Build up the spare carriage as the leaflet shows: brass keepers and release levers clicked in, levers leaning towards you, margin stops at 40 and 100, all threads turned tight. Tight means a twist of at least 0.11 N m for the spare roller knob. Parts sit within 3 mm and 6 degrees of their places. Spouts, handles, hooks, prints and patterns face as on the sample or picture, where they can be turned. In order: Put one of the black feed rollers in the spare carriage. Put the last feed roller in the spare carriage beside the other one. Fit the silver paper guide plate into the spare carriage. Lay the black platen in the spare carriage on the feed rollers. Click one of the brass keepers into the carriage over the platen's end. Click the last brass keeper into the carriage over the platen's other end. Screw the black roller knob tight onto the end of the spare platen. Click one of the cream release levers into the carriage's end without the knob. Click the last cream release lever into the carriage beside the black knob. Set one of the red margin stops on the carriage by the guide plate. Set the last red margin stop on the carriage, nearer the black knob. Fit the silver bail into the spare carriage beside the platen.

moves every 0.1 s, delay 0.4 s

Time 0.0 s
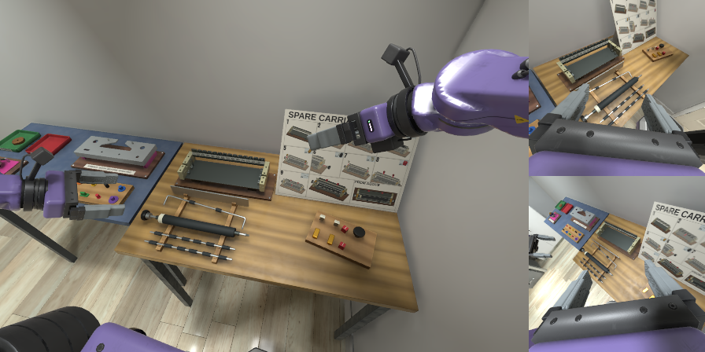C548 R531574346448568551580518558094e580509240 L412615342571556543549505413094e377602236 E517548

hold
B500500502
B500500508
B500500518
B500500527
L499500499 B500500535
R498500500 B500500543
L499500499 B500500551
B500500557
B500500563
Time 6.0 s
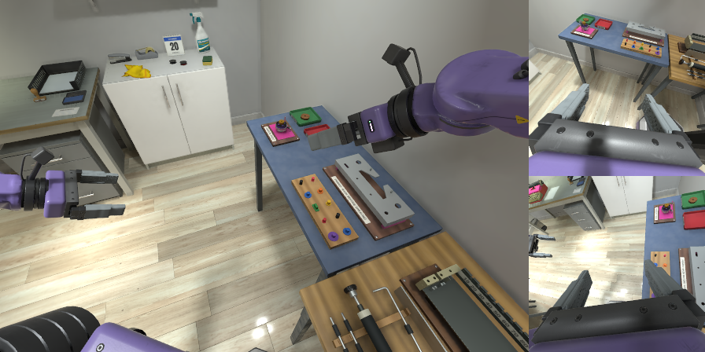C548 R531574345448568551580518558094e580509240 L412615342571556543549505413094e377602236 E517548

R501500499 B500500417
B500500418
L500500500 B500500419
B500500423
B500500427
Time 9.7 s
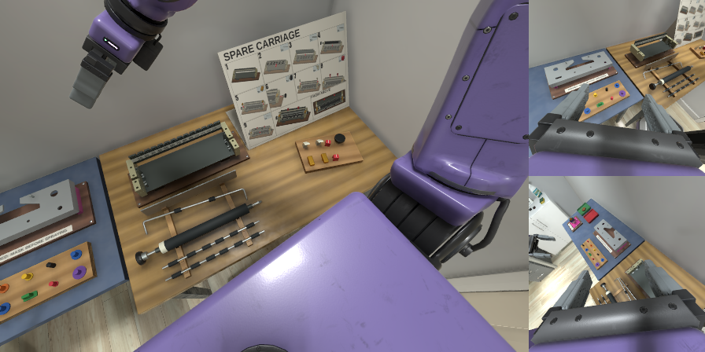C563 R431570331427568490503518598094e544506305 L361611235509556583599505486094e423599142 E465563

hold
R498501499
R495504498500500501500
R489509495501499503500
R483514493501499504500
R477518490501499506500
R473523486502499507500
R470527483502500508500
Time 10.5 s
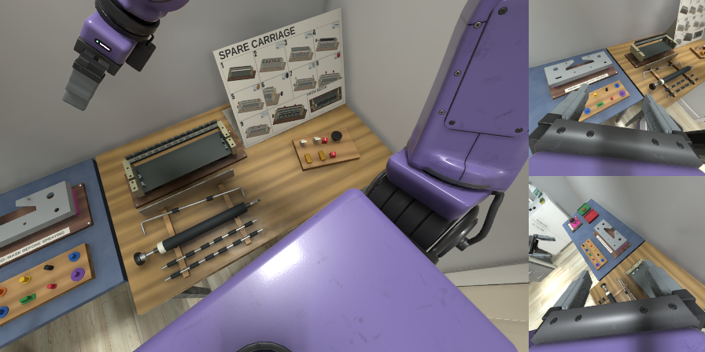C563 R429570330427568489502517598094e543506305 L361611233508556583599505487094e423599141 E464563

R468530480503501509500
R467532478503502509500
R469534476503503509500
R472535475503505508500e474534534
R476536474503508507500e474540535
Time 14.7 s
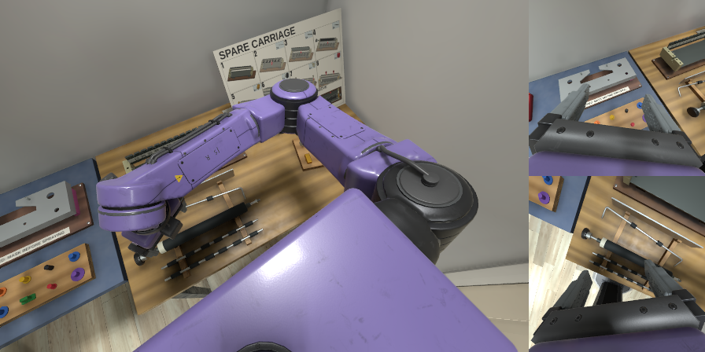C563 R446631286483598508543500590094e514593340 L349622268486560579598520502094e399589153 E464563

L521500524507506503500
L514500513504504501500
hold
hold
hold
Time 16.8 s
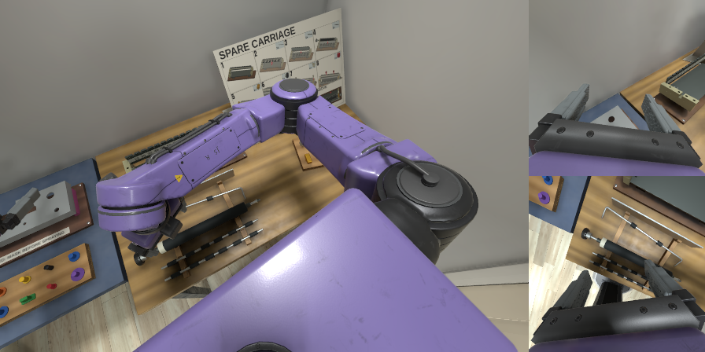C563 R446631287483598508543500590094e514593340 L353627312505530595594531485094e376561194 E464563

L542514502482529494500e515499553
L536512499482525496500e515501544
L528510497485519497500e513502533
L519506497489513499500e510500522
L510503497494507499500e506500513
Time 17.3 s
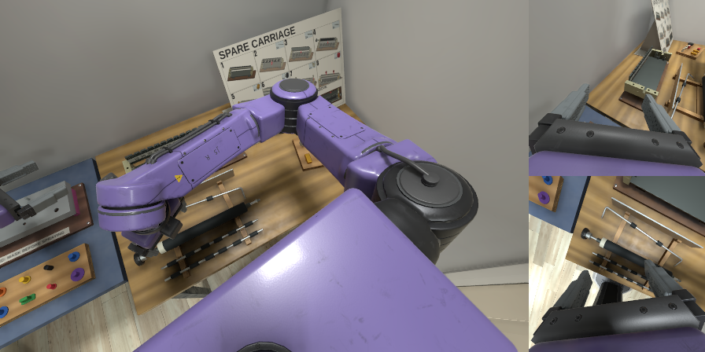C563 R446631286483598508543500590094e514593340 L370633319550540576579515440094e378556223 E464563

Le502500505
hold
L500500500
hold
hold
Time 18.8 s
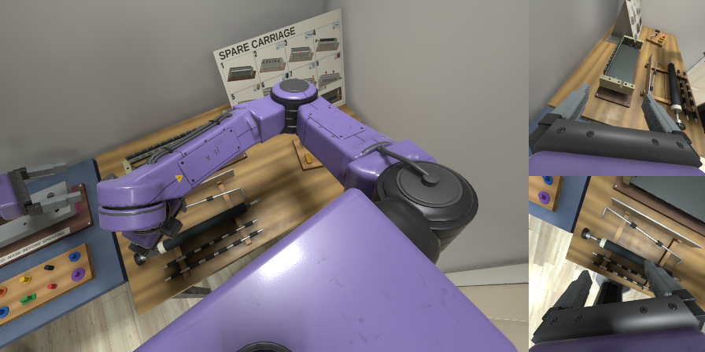C563 R446632287483598508543500590094e514593340 L379636318567550555563500423094e383556237 E464563

R514516522501478505500
R513520516501478505500
R512524508501477505500
R510526497500477505500e529516499
R508526488500477505500e523517497
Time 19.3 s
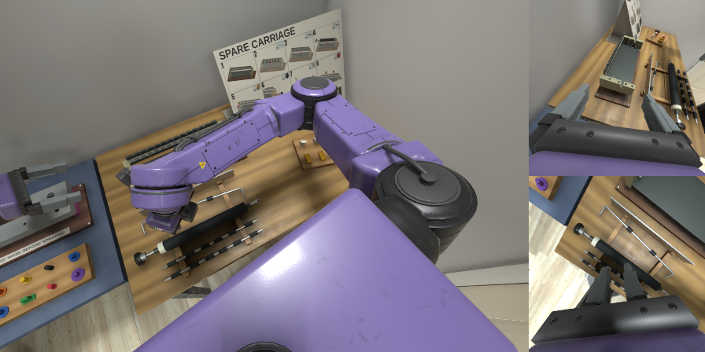C563 R450636295478597505524500597026e525595343 L379636318567550555563500423094e383556237 E464563

R509526482499478505500
R510525481499478505500
R512526482499478505500
R513526483498478505500
R515527486498479505500
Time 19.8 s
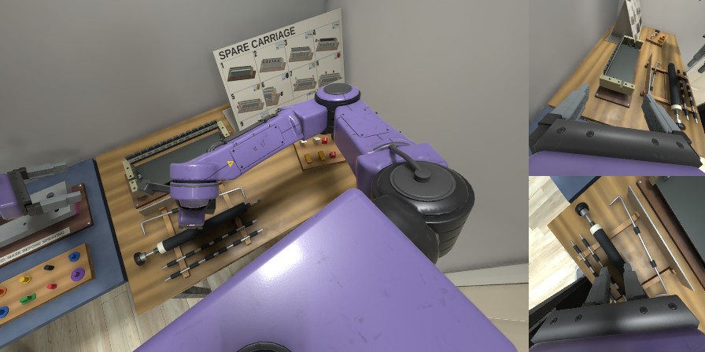C563 R454646295470595497491500600026e539600345 L379636318567550555563500423094e383556237 E464563

R515527488498482504500
R511525492499488503500
R506522495
R502514498
hold
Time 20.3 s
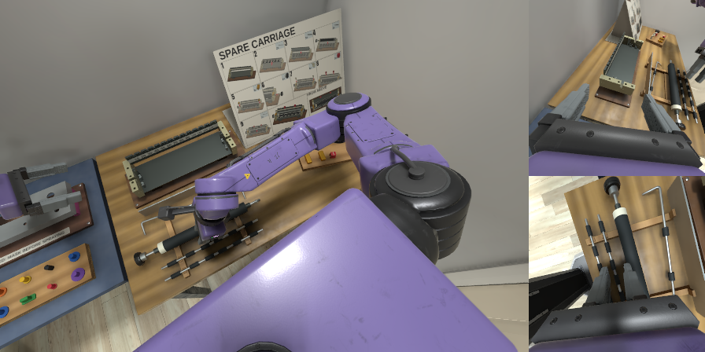C563 R459657288466593485460500592026e547605343 L379636318567550555563500423094e383556237 E464563

R500502500500500500500
hold
hold
hold
hold
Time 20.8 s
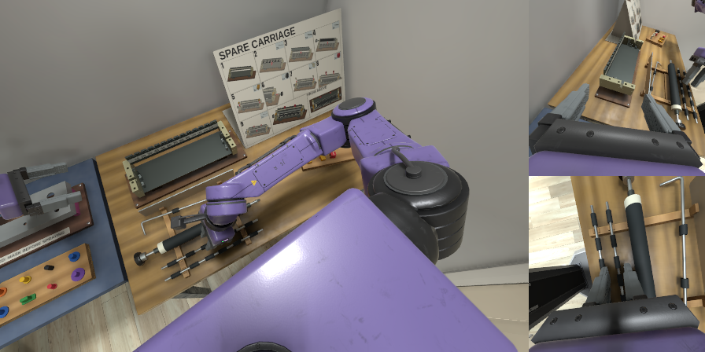C563 R462664287466592482453500588026e551607342 L379636318567550555563500423094e383556237 E464563

R500505501
R500512501e503507496
R500520500e503511494
R500524500
R500522500
R500517500
R500510500
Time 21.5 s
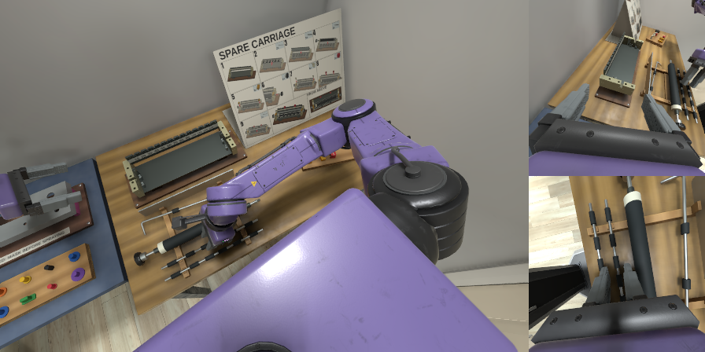C563 R462666287466592482453500588026e551608341 L379636318567550555563500423094e383556237 E464563

hold
hold
hold
R500500500500500500474
hold
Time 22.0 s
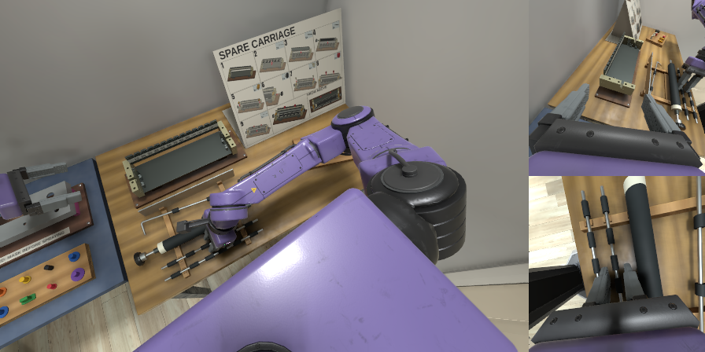C563 R462674287466592482453500588026e552611339 L379636318567550555563500423094e383556237 E464563

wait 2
R500496500
R500489500
R500483500
R500481500
R500485500
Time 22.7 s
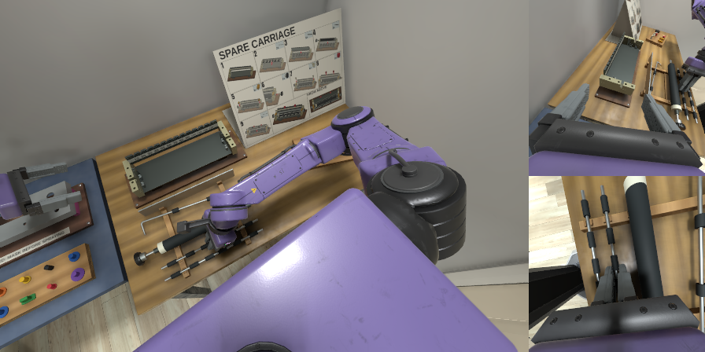C563 R462674287466592482453500588011e552612339 L379636318567550555563500423094e383556237 E464563

hold
hold
hold
hold
R500490501
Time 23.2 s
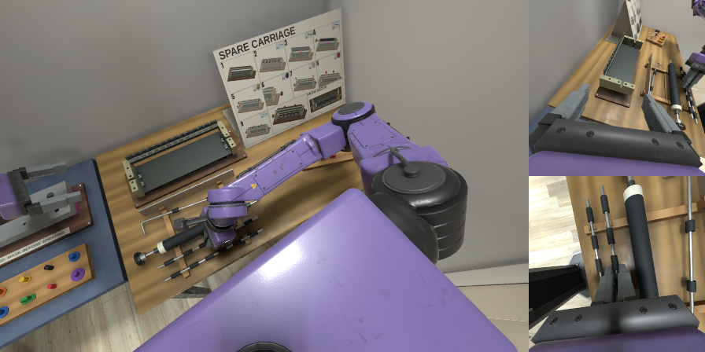C563 R461668287466592482453500588011e551609341 L379636318567550555563500423094e383556237 E464563

R499479503
R495465513e500485508
R490457525500499500500e500480510
R484458539
R479465549500499499500
R474475555
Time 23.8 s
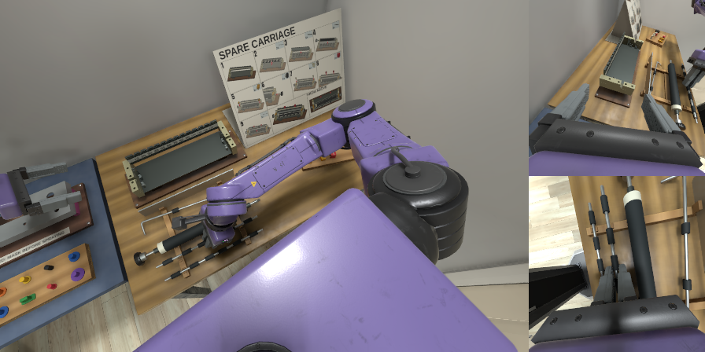C563 R461665287466592482453500588011e551608341 L379636318567550555563500423094e383556237 E464563

R471482557
R467488557501499500500e484490504
R464493557501499500500e478494502
R465499557
R468504559
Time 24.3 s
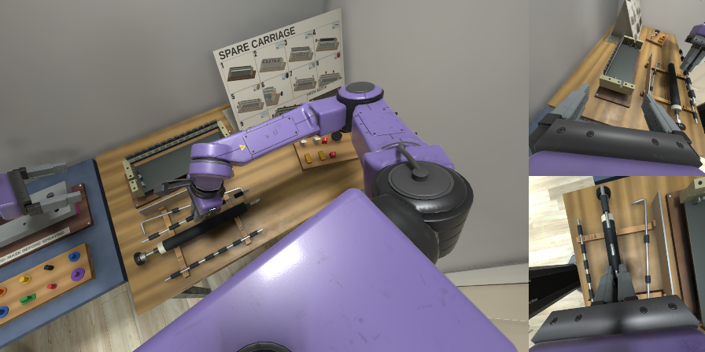C563 R455650303467592481452501588011e550599346 L379636318567550555563500423094e383556237 E464563

R475508562501500500500
R480510564
R485511562
R489512555501500500500
R494514539
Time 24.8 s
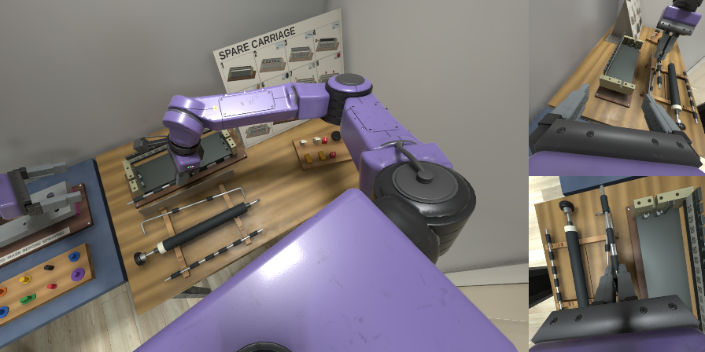C563 R441647326468593481451501587011e542595347 L379636318567550555563500423094e383556237 E464563

R497516521
R500513507
hold
hold
hold
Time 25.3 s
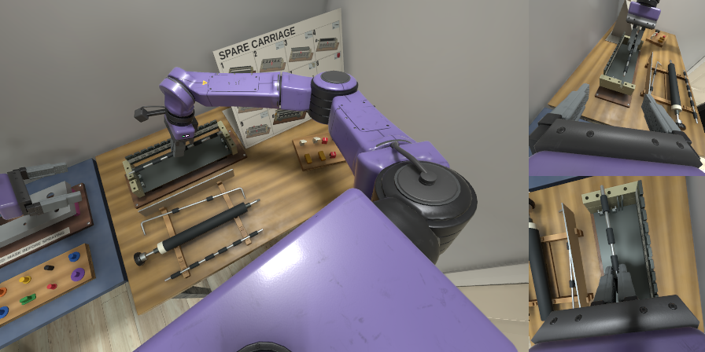C563 R434652350468593481451501587011e534594346 L379636318567550555563500423094e383556237 E464563

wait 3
R500502500
R500504500
R500506500
R500506500
R499505499
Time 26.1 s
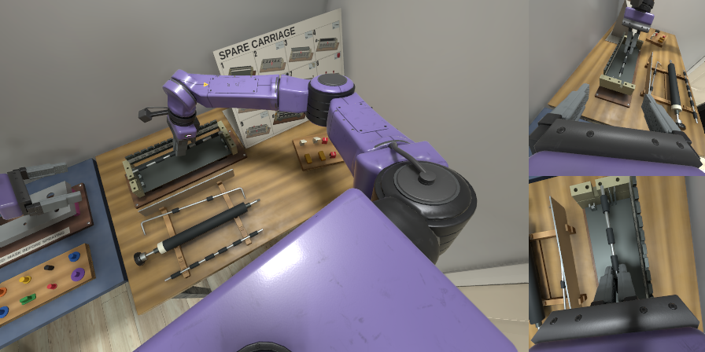C563 R434655352468593482451500587011e534595346 L379636318567550555563500423094e383556237 E464563

hold
R498501498
R498500498
R498502499499500501500
R499505500499500502500e502508498
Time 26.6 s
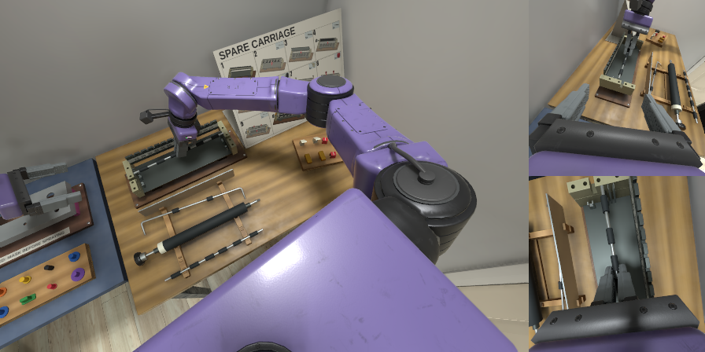C563 R434657352468593482451500587011e533596345 L379636318567550555563500423094e383556237 E464563

R500511500
R501516500499500502500
R501518500
R501517500
hold
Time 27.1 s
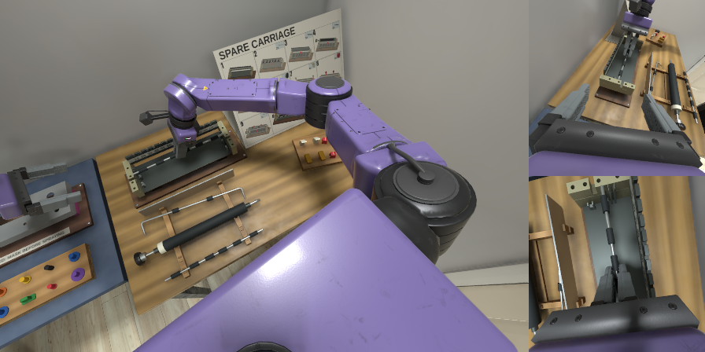C563 R433658352467593481451500587011e533597345 L379636318567550555563500423094e383556237 E464563

R501506500
R500502500
hold
hold
R500501500500500500510
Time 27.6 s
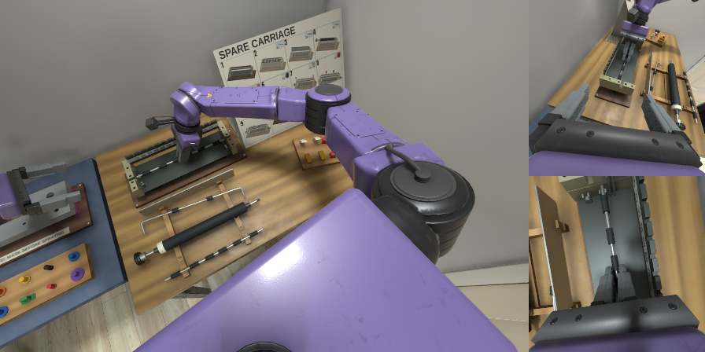C563 R434664352466592481451500587011e533600344 L379636318567550555563500423094e383556237 E464563

R500501500500500500507
hold
hold
hold
hold
R500492500
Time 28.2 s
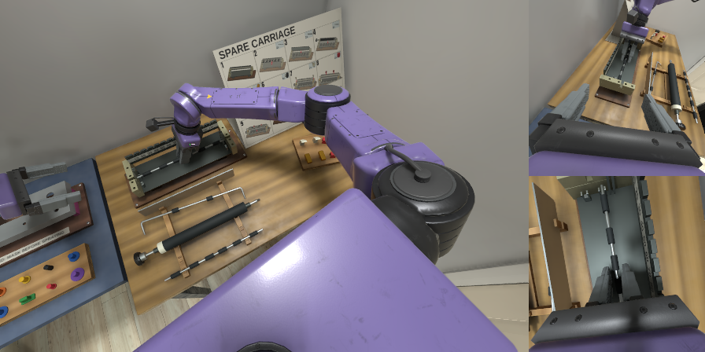C563 R434665352466592481451500587021e533600344 L379636318567550555563500423094e383556237 E464563

R500484498
R502474489
R505470476500499500508
R510469462
R513470450
R516474443e519497503
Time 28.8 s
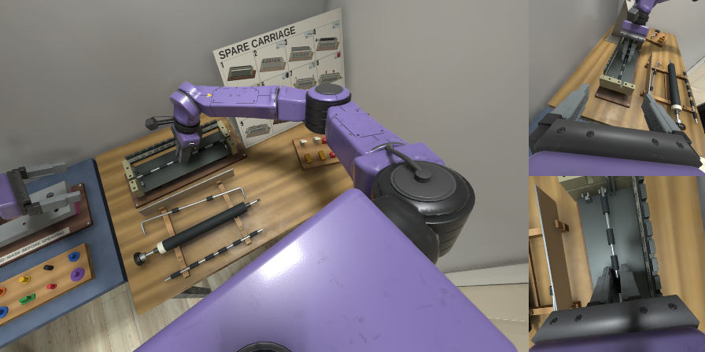C563 R434663352466592481451500587018e534599344 L379636318567550555563500423094e383556237 E464563

R518478439499501500500e517500501
R520486437e515503500
R523492436e513504499
R526500436e512507498
R528506438500501500500e511510496
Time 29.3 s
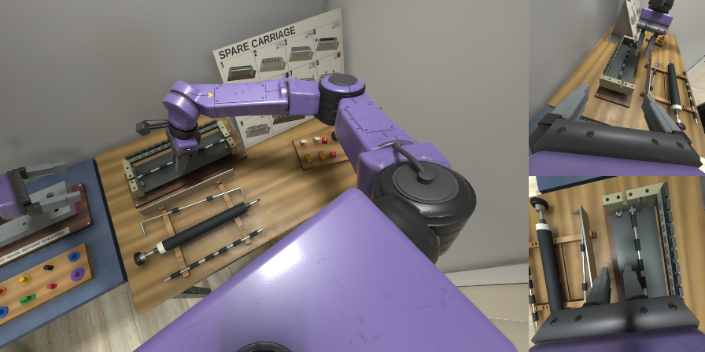C563 R437650337466592481451500587026e540595346 L379636318567550555563500423094e383556237 E464563

R530512440e510512495
R531517442e509514494
R532520444e508516493
R533523446e507518492
R532524449499501499500e506519491
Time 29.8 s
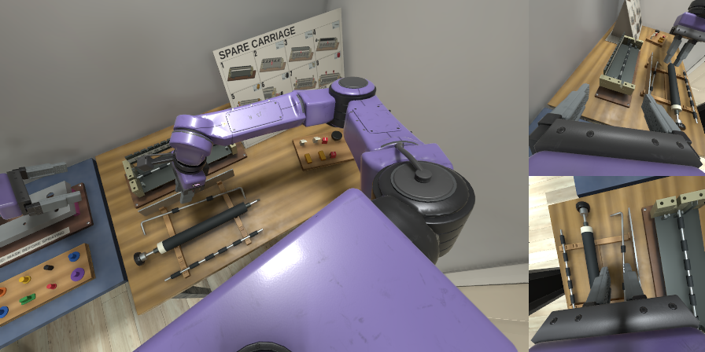C563 R447648310466592481452500588026e546598346 L379636318567550555563500423094e383556237 E464563

R529525455
R520523469
R511520484500500500500
R504514495
R501507499
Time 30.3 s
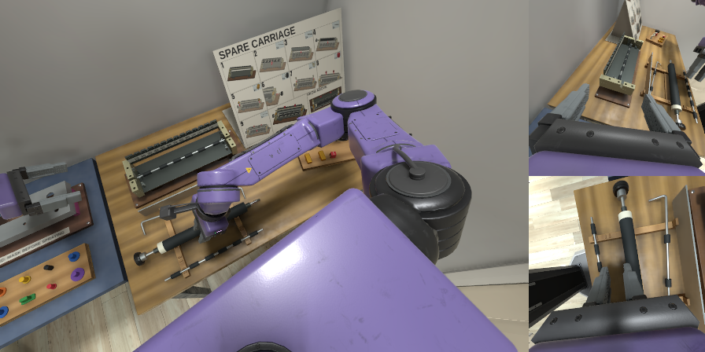C563 R460656287465592482453500588026e549604343 L379636318567550555563500423094e383556237 E464563

hold
hold
hold
hold
hold
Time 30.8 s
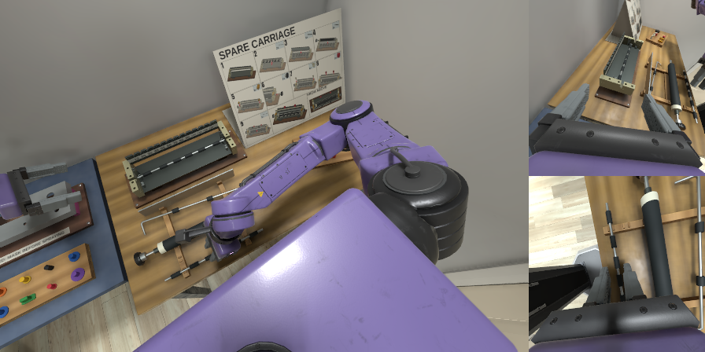C563 R465664279466592482453500588026e551609341 L379636318567550555563500423094e383556237 E464563

R500506500
R500512500
R500520500
R500524500
R500523500
R501518500
hold
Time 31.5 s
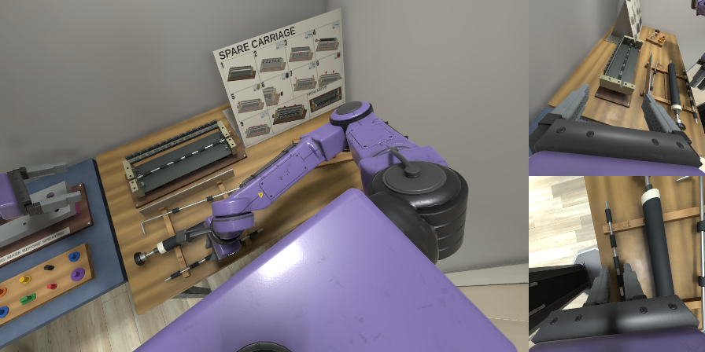C563 R465665279466592482453500588026e551609340 L379636318567550555563500423094e383556237 E464563

R500504500
hold
hold
hold
R501500500500500500474
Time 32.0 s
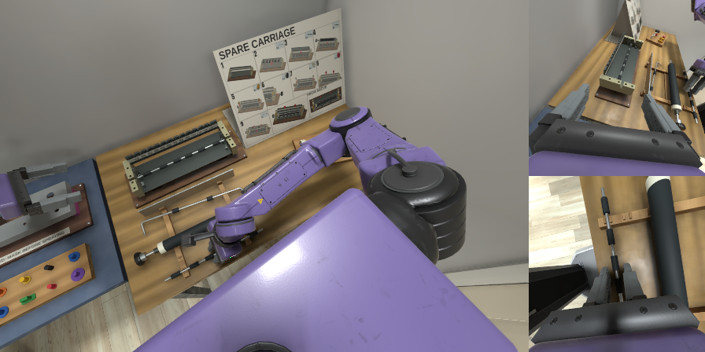C563 R465673279466592482453500588026e551612339 L379636318567550555563500423094e383556237 E464563

hold
hold
hold
R500496500
R500489500e501499501
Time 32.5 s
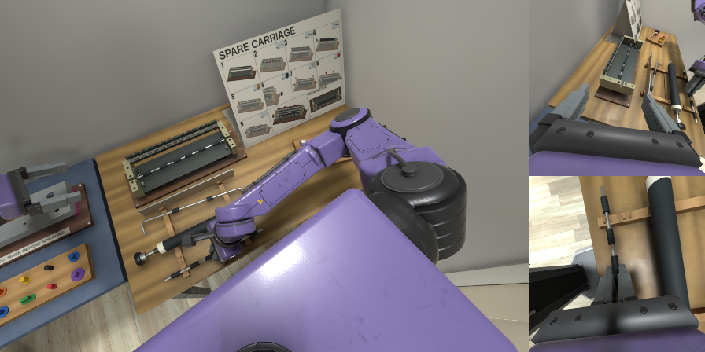C563 R465674279466592482453500588011e551612339 L379636318567550555563500423094e383556237 E464563

R500483500
R500481500
R500485500
hold
hold
R500499500
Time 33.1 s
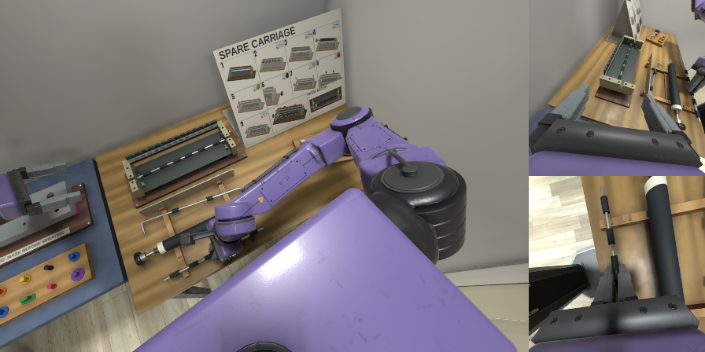C563 R465670279466592482453500588011e552612339 L379636318567550555563500423094e383556237 E464563

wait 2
R497492505
R492485511
R484475524
R476468536
R471463544e492478511
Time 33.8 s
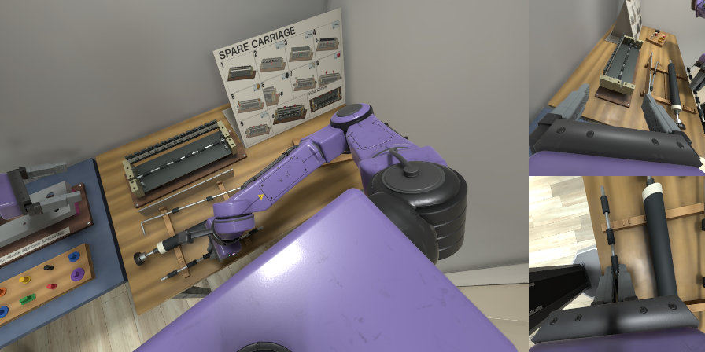C563 R465667279466592482453500588011e551610340 L379636318567550555563500423094e383556237 E464563

R469462547e489478510
R468462548500499499500e487479509
R467463549e484479508
R467467550
R468473553501499500500
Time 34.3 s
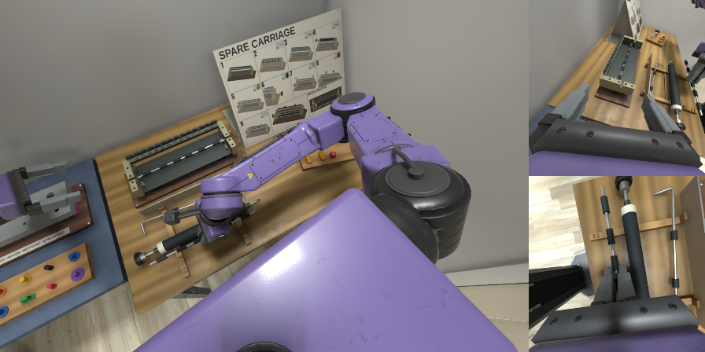C563 R459657290466592482453500588011e549604343 L379636318567550555563500423094e383556237 E464563

R473486558
R479498562501499500500
R485511564
R489518564e495502499
R493524560501500499500e494506498
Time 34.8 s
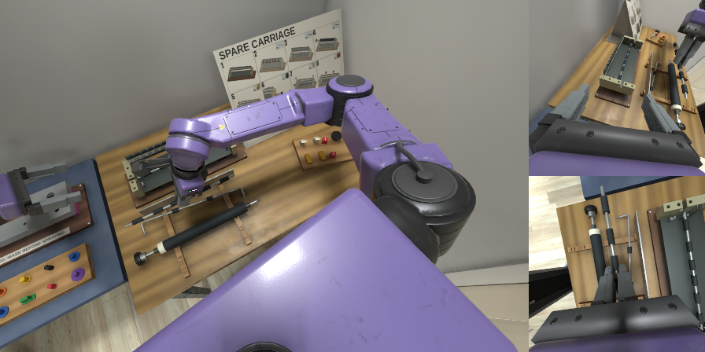C563 R445643310467593481452501588011e543596347 L379636318567550555563500423094e383556237 E464563

R495526553
R498526536
R499522519
R500515506
hold
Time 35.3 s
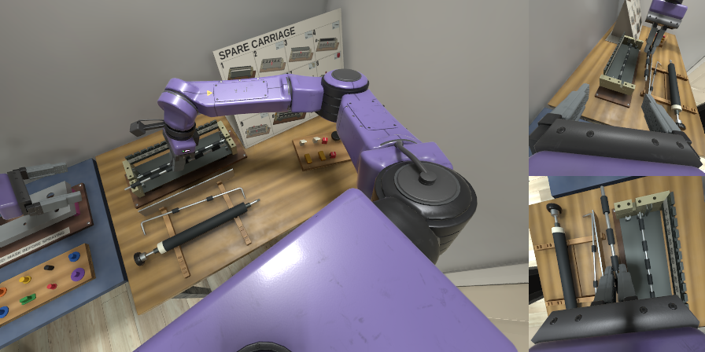C563 R438647336468593481451501587011e540594347 L379636318567550555563500423094e383556237 E464563

hold
hold
hold
hold
hold
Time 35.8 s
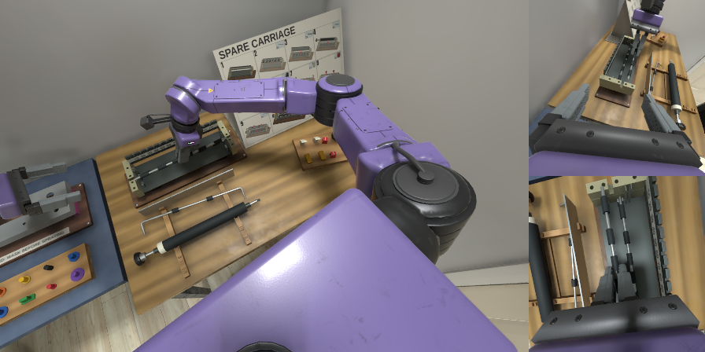C563 R437654346468593482451500587011e538596346 L379636318567550555563500423094e383556237 E464563

R501502500
R501505500
R501507500
R500506500
R499504500
R498502499
R498501498
R498501498
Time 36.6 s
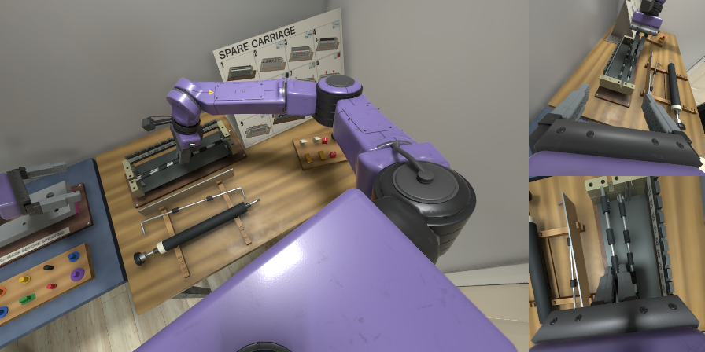C563 R438656346468593482451500587011e538596346 L379636318567550555563500423094e383556237 E464563

R499502499499500502500
R499505500
R500511500499500503500
R501516500
R501518500
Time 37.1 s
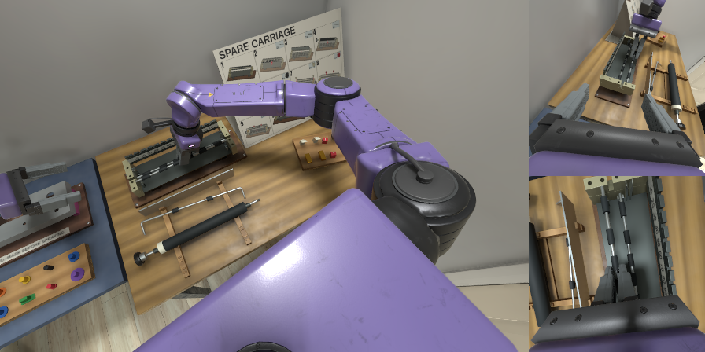C563 R437657345468593482451500587011e537597346 L379636318567550555563500423094e383556237 E464563

R501516500
R501511500
hold
hold
hold
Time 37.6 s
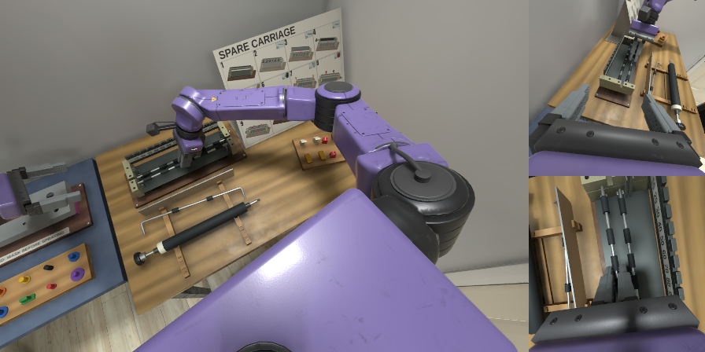C563 R437662345466592481451500587011e538600345 L379636318567550555563500423094e383556237 E464563

R500501500
hold
R500501500499500500510
R500501500500500500507
hold
hold
